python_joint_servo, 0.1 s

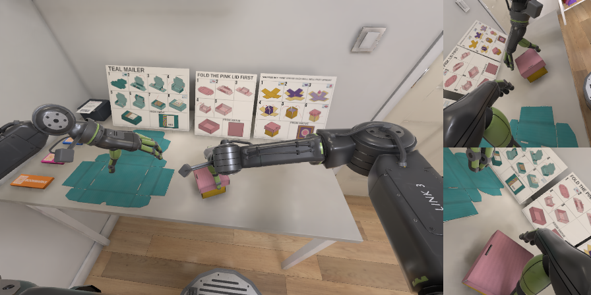R joints 87 12 -102 106 42 -70 81, 451 78 884, 6 -1 -100, 91 41 5, 96, tips 15 -21 118, 21 114 121, 4 115 120, -12 116 117, -27 110 98. L joints 29 76 -22 113 101 -71 -33, 401 310 956, 0 0 -100, -50 87 0, 96, tips 15 24 116, 21 -117 117, 4 -118 118, -13 -118 114, -28 -115 94. Torso joints 402. Base. Head 6 46. Camera 103 11 1372, 69 7 -72, 10 -99 0
right.servo_j([1.511, 0.212, -1.787, 1.847, 0.740, -1.219, 1.422])
right.gripper.move(0.096)
right.move_thumb(0.015, -0.021, 0.118)
right.move_index(0.021, 0.114, 0.121)
right.move_middle(0.004, 0.115, 0.120)
right.move_ring(-0.012, 0.116, 0.117)
right.move_little(-0.027, 0.110, 0.098)
left.servo_j([0.505, 1.320, -0.377, 1.978, 1.757, -1.231, -0.575])
left.gripper.move(0.096)
left.move_thumb(0.015, 0.024, 0.116)
left.move_index(0.021, -0.117, 0.117)
left.move_middle(0.004, -0.118, 0.118)
left.move_ring(-0.013, -0.118, 0.114)
left.move_little(-0.028, -0.115, 0.094)
torso.move(0.402)
base.move(0.000, 0.000, 0.000)
head.move(0.103, 0.803)

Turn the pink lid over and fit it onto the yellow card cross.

right.servo_j([1.509, 0.220, -1.787, 1.865, 0.734, -1.228, 1.430])
right.move_index(0.021, 0.118, 0.117)
right.move_middle(0.004, 0.115, 0.121)
right.move_little(-0.028, 0.113, 0.096)
left.move_ring(-0.012, -0.119, 0.114)
